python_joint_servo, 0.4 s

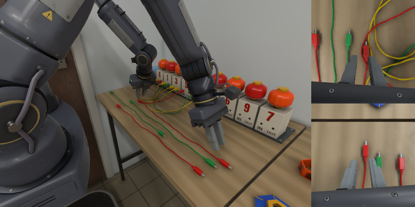R joints -20 49 -32 102 -38 35 114, 480 -313 58, 5 -41 -91, -100 -9 -1, 21. L joints -26 56 -9 94 -45 55 138, 483 132 57, 4 43 -90, 99 -10 -1, 21. Torso joints 494. Base. Camera 143 -515 379, 49 74 -46, 82 -57 -5
right.servo_j([-0.345, 0.852, -0.562, 1.785, -0.661, 0.607, 1.992])
right.gripper.move(0.021)
left.servo_j([-0.446, 0.984, -0.151, 1.637, -0.791, 0.968, 2.415])
left.gripper.move(0.021)
torso.move(0.494)
base.move(0.000, 0.000, 0.000)

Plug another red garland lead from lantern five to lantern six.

right.servo_j([-0.317, 0.888, -0.569, 1.749, -0.618, 0.634, 2.029])
left.servo_j([-0.436, 1.001, -0.162, 1.624, -0.753, 0.965, 2.472])
